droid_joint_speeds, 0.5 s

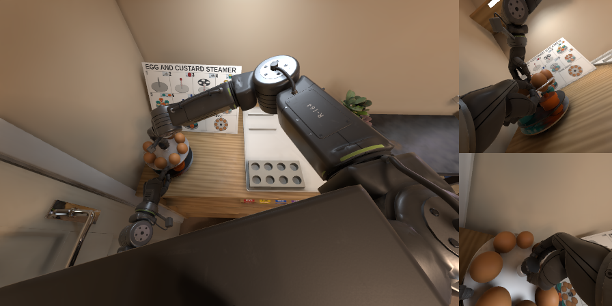R joints 87 2 -109 86 54 -47 61, 498 149 136, 0 -1 -100, 75 67 0, 22, tips 7 21 103, 19 57 106, 4 55 105, -9 36 47, -18 35 43. L joints -37 12 -2 126 47 -15 -30, 370 160 68, 57 -30 -77, -78 10 -62, 0, tips 28 -65 79, 24 -92 102, 4 -33 53, -8 -32 50, -19 -32 46. Torso joints 799. Base. Head -15 60. Camera 116 -16 632, 48 -13 -87, -26 -97 0

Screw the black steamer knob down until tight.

[0.00, 0.00, 0.00, 0.00, 0.00, 0.00, 0.00, 0.57, -0.017, -0.051, 0.010, 0.001, 0.039, 0.006, 0.000, 0.032, 0.007, 0.000, 0.000, 0.000, -0.001, 0.001, 0.002, 0.00, 0.00, 0.00, 0.00, 0.00, 0.00, 0.00, 1.00, 0.000, 0.000, 0.000, 0.001, 0.002, 0.002, 0.000, 0.000, 0.000, 0.000, 0.000, 0.000, 0.000, 0.000, 0.000, 0.000, 0.000, 0.000, 0.000, 0.00, 0.00]
